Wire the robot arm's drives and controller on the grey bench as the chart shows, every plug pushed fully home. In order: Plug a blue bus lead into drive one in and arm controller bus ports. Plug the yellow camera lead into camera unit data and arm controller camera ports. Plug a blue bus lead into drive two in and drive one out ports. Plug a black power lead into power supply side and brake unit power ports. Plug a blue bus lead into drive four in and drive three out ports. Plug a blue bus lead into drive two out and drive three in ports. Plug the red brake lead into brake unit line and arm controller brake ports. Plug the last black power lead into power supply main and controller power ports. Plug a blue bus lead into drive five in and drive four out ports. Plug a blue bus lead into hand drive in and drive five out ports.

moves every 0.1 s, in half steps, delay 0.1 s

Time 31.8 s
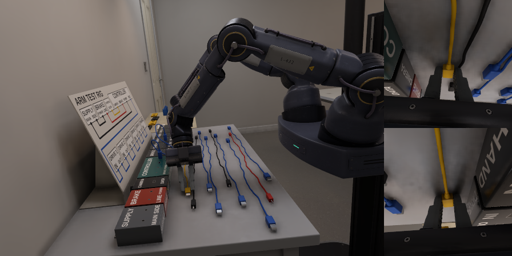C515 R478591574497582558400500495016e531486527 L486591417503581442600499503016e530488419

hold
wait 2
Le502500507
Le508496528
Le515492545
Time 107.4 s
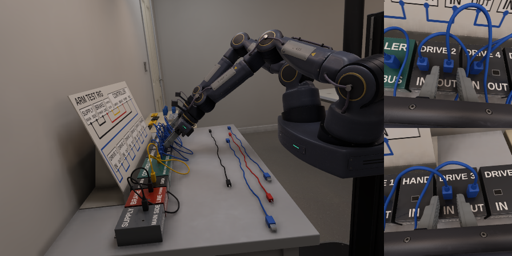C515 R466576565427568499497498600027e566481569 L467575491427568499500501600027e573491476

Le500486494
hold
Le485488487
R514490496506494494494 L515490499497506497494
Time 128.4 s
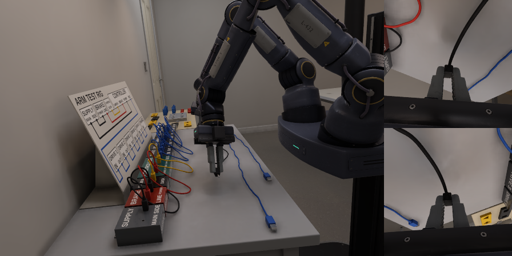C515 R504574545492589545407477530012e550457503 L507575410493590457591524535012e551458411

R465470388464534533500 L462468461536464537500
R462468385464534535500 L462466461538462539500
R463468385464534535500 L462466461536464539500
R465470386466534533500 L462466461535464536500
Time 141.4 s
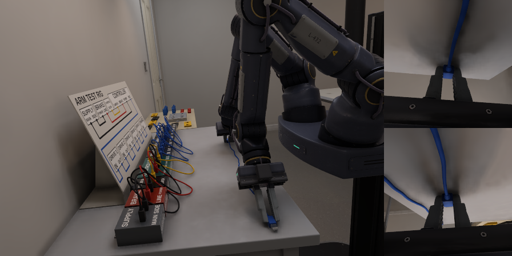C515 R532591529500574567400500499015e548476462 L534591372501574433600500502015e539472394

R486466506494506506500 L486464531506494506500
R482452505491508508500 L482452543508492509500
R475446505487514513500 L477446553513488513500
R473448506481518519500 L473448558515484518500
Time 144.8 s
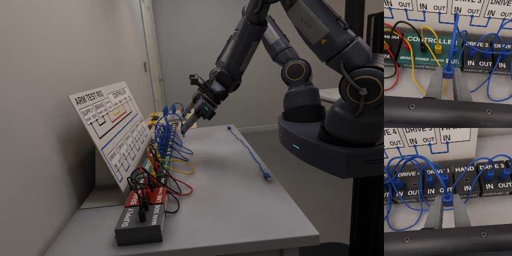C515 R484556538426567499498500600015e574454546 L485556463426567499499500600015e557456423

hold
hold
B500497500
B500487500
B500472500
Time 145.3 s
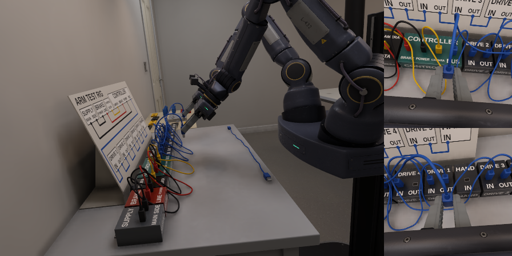C515 R484557538426567499498500600015e574454548 L485556463426567499499500600015e557456425

B500457500
B500446500
B499439500
B499436500
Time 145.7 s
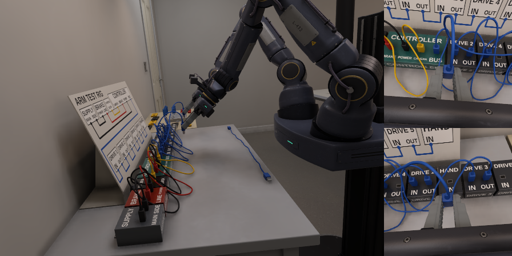C515 R484557556426567499498500600015e574454568 L485556482426567499499500600015e557456445

B500439501
B500444501
B500452500
B499463500
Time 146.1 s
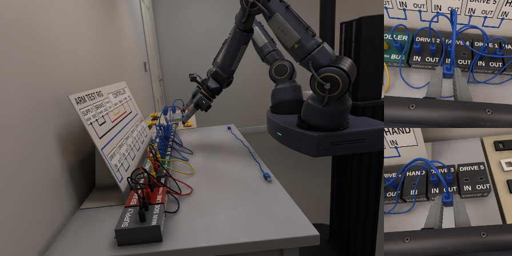C515 R483557581426567498498500600015e573454591 L485556506426567499499500600015e556456468

B500479500
hold
hold
hold
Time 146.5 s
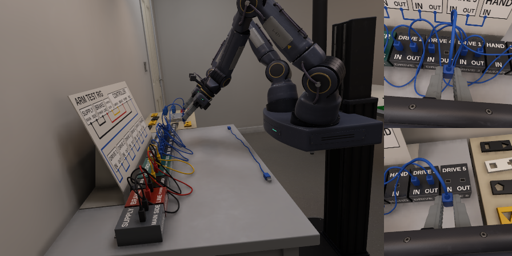C515 R483557588426567498498500600015e573454596 L485556513426567499499500600015e556455473

hold
hold
hold
hold
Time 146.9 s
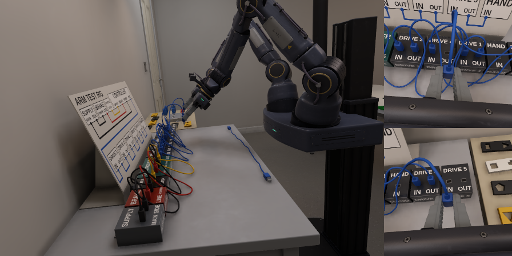C515 R483557588426567499498500600015e573454597 L485556514426567499499500600015e556456474

R490500497 L490502497
R477504499 L475504498
R456508500 L454510498
R441514500 L440516497
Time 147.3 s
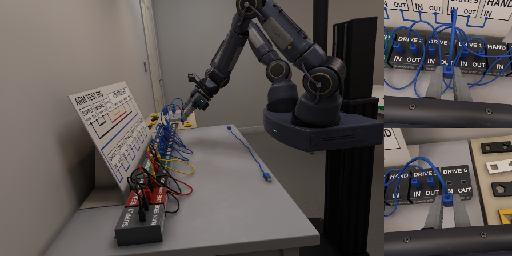C515 R480558588426567498498500600015e569456596 L481557513426567499499500600015e554458474

R435522500 L435524498
R439530499 L438532497
R453536497 L451538497
R461542498 L461544498
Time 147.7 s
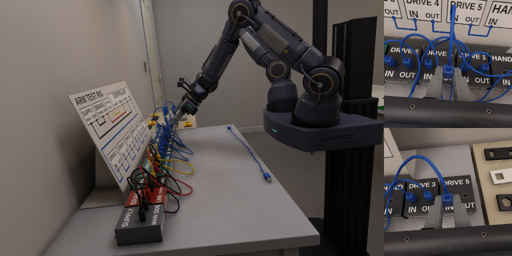C515 R467563589426567498498500600015e558463596 L468563513426568499499500600015e546466476

R471540499 L471542499502500501500
R475534498 L477534499
R484520497 L484522497
R490512497 L490512497
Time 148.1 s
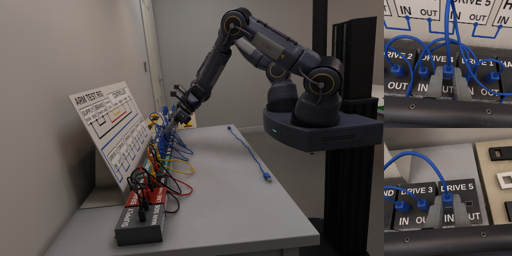C515 R460571588426567498498500600015e551470597 L461571513426567499499500600015e541472478

R498504499
L501500498
hold
hold
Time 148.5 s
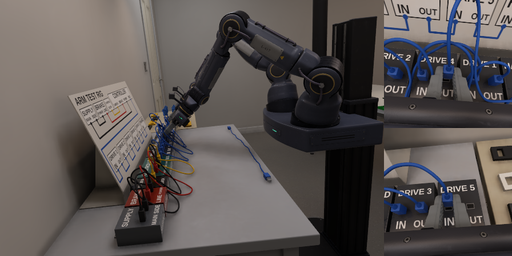C515 R459572588426567499498500600015e550470597 L460572513426567499499500600015e541473478

L503498499
hold
hold
R501502498 L503502497
R501506496 L503506497
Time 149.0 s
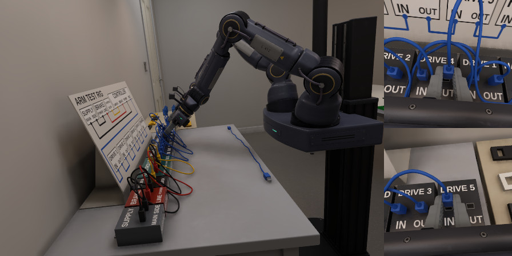C515 R459573588426567499498500600015e550471597 L461573513426567499499500600015e541473478

R503512497500502500500 L501512496
R503514497 L501514496
R503514497 L501516496
R501512498 L501514498
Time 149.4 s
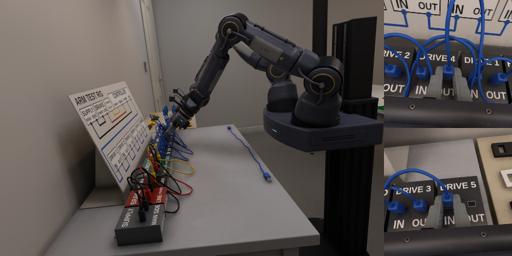C515 R460576588426567499499500600015e548472597 L461576513426567499499500600015e539475479

R501510498 L503510499
R501508498 L503510499
hold
hold
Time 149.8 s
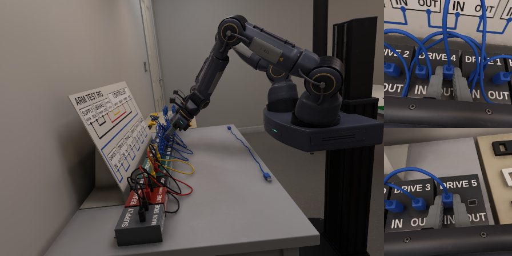C515 R460577588426567499499500600015e548474597 L460577513426567499499500600015e539476479

R501502498 L503502499500498500500
hold
L503502499500500500500
hold
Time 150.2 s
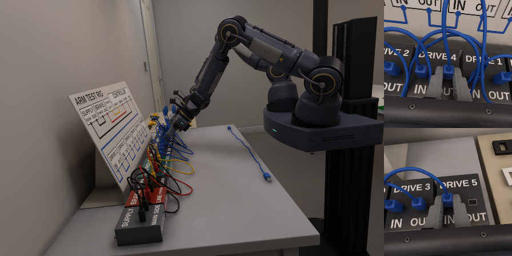C515 R460577588426567499499500600015e548474597 L460577513426567499498500600015e539476480

hold
R501504498 L503506499
R501508498 L503508499
R501514498501500498500 L503514499501500498500
R501518498 L503520499499500496500
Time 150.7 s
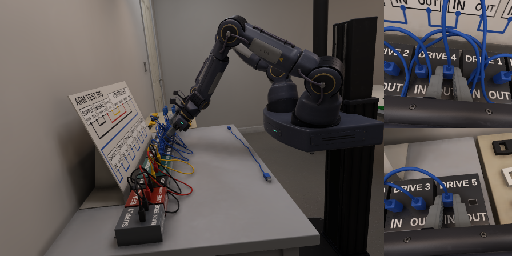C515 R460578588426567499499500600015e547474597 L460577513425566499498500600015e538477480

R501522498 L503522499
R501524498 L503524499
L503518499
R501516498
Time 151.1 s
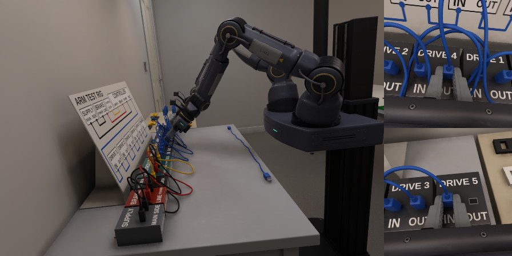C515 R460579588425566500499500600015e546475597 L460579513425566498498500600015e538478480

hold
hold
R501508498 L503508499
R501500498501500498512 L503500499501500498512
R501498498
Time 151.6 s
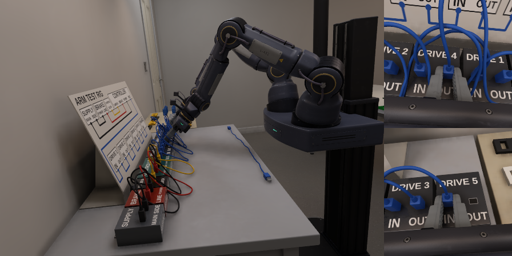C515 R460579588426567500499500600015e547475597 L460579513426567498498500600015e538478480

L503498499
hold
hold
hold
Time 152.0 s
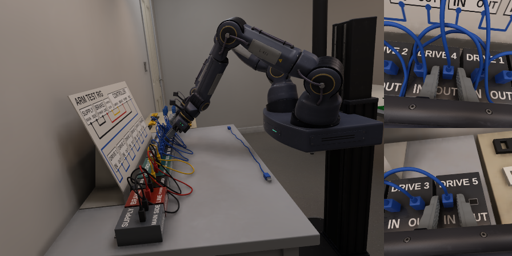C515 R459579588426567500499499600027e547475597 L460579513426567498498500600027e538477480

hold
hold
R503498499
hold
hold
R502496501
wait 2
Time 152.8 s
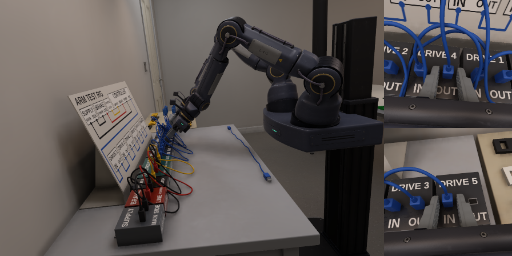C515 R459579588426567500499499600027e547474597 L461579513426567498498500600027e538477480

hold
R511494497 L509494497
R521488499500498500500 L520488498
R536478499503496499500 L536478499499502497500
R546472500506494494497 L546472500497504495497
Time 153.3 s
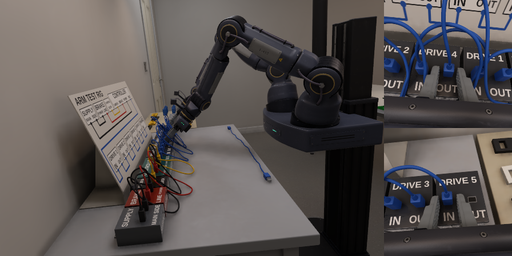C515 R462577588426567499498499600027e550472598 L463577513426567498498500600027e540474479

R556468497515486486500 L554466501490510491500e533456496
R558466498522478478500 L559466500486516485500e537454495
R561464499531470470500 L561464499481520479500e535454484
R563466499534466465500 L561466494478522476500
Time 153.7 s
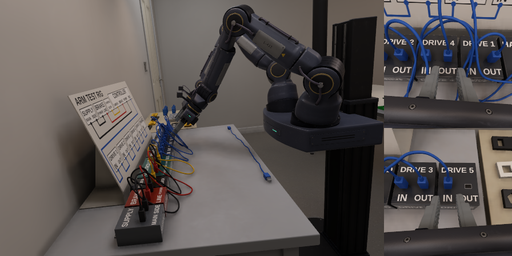C515 R473571589434575499486489598024e557460591 L474571513431573499507507600024e547465477

R566472496536464465500 L566472479473526472500
R567482494536466467500 L570482459472528470500
R572494492536468467500 L575492436469530467500
R575500488534468467500 L579502416467532464500
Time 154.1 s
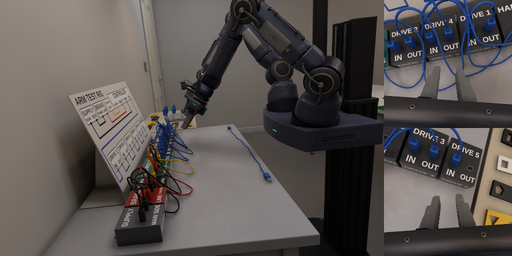C515 R486566588453588506458472586024e562451577 L487566508446584496528522593024e551458466

R580506488534468467500 L584508403466534462500
R578506487534468467500 L585508399466534462500
R578508487533468469500 L586508397465534464500
R577508489533468469500 L586508397465534464500
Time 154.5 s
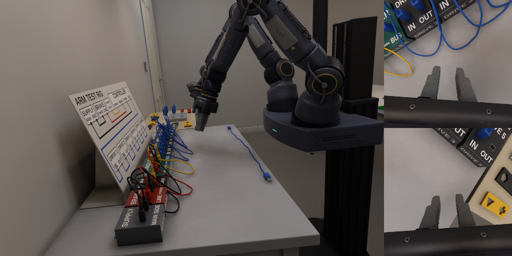C515 R502567586471594519433466567024e563448564 L504567489467593485556532577024e554454453

R579506490533468469500 L586508395466534462500
R575504488533470469500 L583506399466534462500
R577504489533470469500 L584506395464534463500
R575504490533468469500 L584504397465534464500e507500473
